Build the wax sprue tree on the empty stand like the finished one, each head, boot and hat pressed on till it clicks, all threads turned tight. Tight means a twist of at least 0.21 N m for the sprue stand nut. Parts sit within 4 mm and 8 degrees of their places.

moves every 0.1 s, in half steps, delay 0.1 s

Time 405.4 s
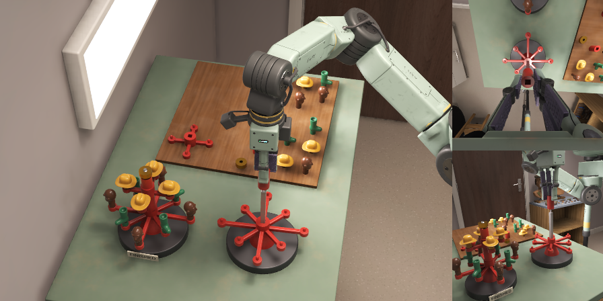C545 R515768503500600500515500599022e564737573

R500528498
R500520500
hold
R500502500
hold
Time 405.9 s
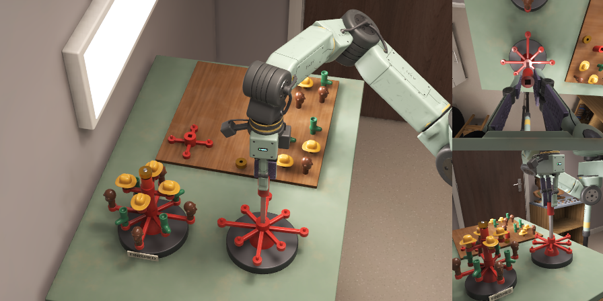C545 R515772503500600500515500599022e563739574

hold
R500518500
R500540500
R500564500
R500578500
R500578500
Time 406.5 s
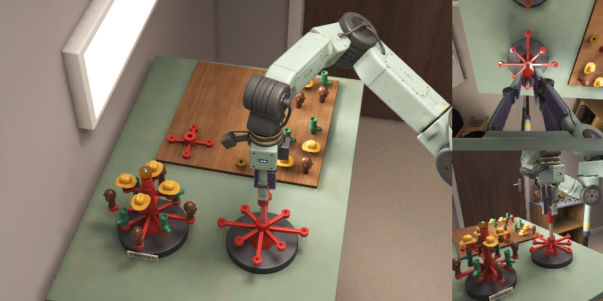C545 R515784503500600500515500599022e562744577

R500566500
R500546500e494526510
R500528500
R500512500
hold
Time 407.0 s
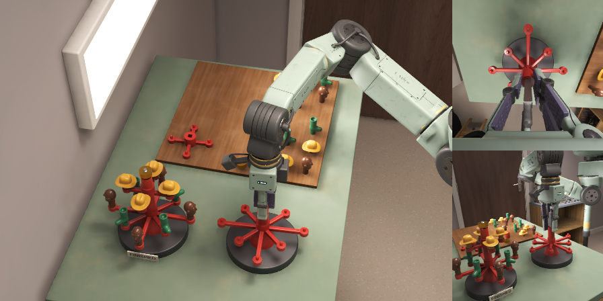C545 R515795503500600500515500599022e561749579

hold
R500502500500500500520
hold
hold
hold
hold
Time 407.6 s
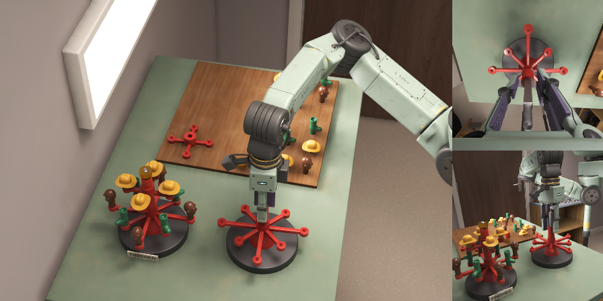C545 R515796503500600500515500599041e561749579

hold
R494488502
R486466503
R469446515
R453436532
